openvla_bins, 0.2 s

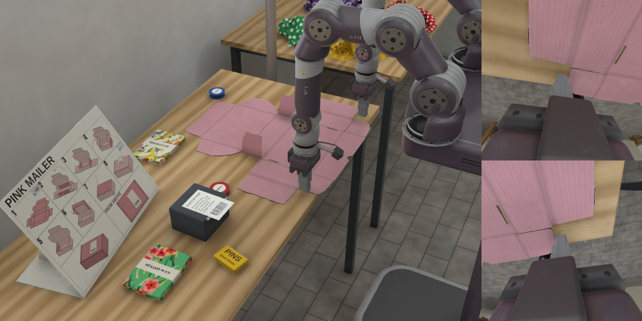R 400 -159 1923, 5 80 60, 51 -53 67, 0. L 178 72 1634, 5 80 60, 51 -53 67, 0. Base. Camera 1076, -5 -80 -60

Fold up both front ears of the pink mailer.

128 134 132 128 128 128 0 128 134 133 128 128 128 0 128 128 128
